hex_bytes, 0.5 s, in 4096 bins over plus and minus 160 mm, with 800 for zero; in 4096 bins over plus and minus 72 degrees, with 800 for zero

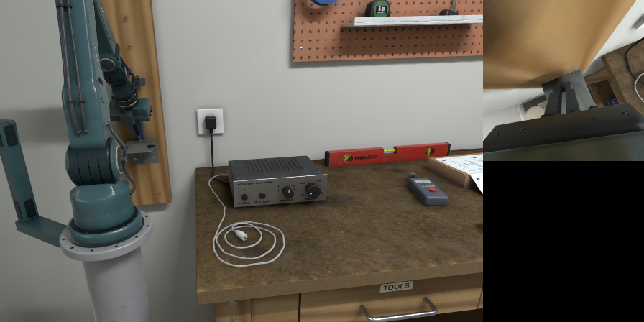R -319 263 1001, 2 86 50, 100 0 -5, 9. Camera 1271, -1 34 94, 100 3 0

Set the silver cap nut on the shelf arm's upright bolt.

7FE7F97FF71A80398DF10
